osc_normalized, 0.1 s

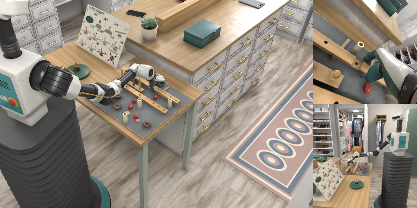R 651 -291 831, 0 0 -100, 97 -24 0, 26, tips 15 26 124, 23 68 125, 6 68 125, -10 40 62, -21 40 55. Base. Camera -665 -950 2088, 65 32 -69, 46 -89 2

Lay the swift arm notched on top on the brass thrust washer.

[0.000, 0.000, 0.000, 0.000, 0.000, 0.000, 0.76, 0.000, 0.000, 0.000, 0.000, 0.000, 0.000, 0.000, 0.000, 0.000, 0.000, 0.000, 0.000, -0.004, -0.001, -0.009, 0.000, 0.000, 0.000]
